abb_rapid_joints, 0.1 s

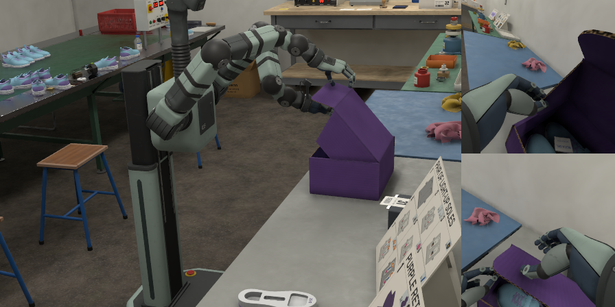R joints 141 7 62 75 47 -13 2, 599 40 321, 17 42 -89, 99 -8 15, 48, tips 14 9 104, 17 70 105, 3 70 105, -11 71 102. L joints 139 1 44 113 70 29 116, 590 103 192, 85 -37 -37, -35 -93 11, 0, tips 13 -33 104, 20 -43 105, 6 -44 105, -8 -36 47. Torso joints 633. Base. Camera 959 -2018 843, -33 88 -34, 94 33 -6
T_ROB_R: MoveAbsJ [141.4,7.3,62.4,75.5,47.5,-13.5,2.0], vmax, fine, tool0;
T_ROB_R: g_MoveTo 48.5;
T_ROB_R: Set_thumb [14.1,9.4,104.4];
T_ROB_R: Set_index [17.5,70.5,105.5];
T_ROB_R: Set_middle [3.3,70.5,105.3];
T_ROB_R: Set_ring [-10.7,70.6,102.0];
T_ROB_L: MoveAbsJ [138.5,0.8,44.4,113.3,70.0,29.0,115.7], vmax, fine, tool0;
T_ROB_L: g_MoveTo 0.0;
T_ROB_L: Set_thumb [13.1,-33.3,104.2];
T_ROB_L: Set_index [20.2,-43.1,104.5];
T_ROB_L: Set_middle [5.6,-43.9,104.8];
T_ROB_L: Set_ring [-8.2,-36.3,46.9];
Set_torso [633.4];
Set_base [0.0,0.0,0.0];

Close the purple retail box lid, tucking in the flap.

T_ROB_R: MoveAbsJ [140.4,8.1,62.1,78.6,46.5,-10.1,2.9], vmax, fine, tool0;
T_ROB_R: g_MoveTo 50.9;
T_ROB_R: Set_thumb [11.5,6.4,104.4];
T_ROB_R: Set_index [17.4,70.7,105.5];
T_ROB_R: Set_middle [3.3,71.0,105.4];
T_ROB_R: Set_ring [-10.7,70.8,102.0];
T_ROB_L: MoveAbsJ [138.7,1.1,44.5,113.4,69.8,29.2,115.5], vmax, fine, tool0;
T_ROB_L: Set_thumb [17.9,-60.6,89.6];
T_ROB_L: Set_index [17.0,-33.7,100.2];
T_ROB_L: Set_middle [3.7,-30.3,97.1];
T_ROB_L: Set_ring [-8.2,-36.3,46.8];
